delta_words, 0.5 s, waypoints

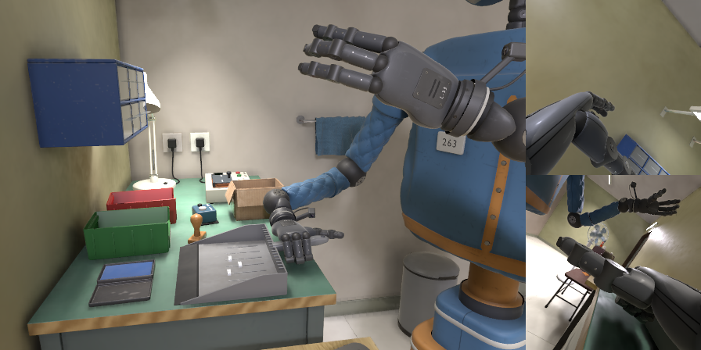R 92 399 733, 16 84 -53, 10 -54 -83, 0, tips 122 29 45, 24 39 64, 6 40 66, -13 36 62. L 108 -31 494, -62 -11 78, 70 38 61, 96, tips 17 13 122, 29 -106 124, 6 -107 125, -18 -107 121. Camera 394, 0 23 97, 100 0 0

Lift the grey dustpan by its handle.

R right 6 up 54 near 3 tipaway 0t500500500i501506501m500503494r500502492 L left 1
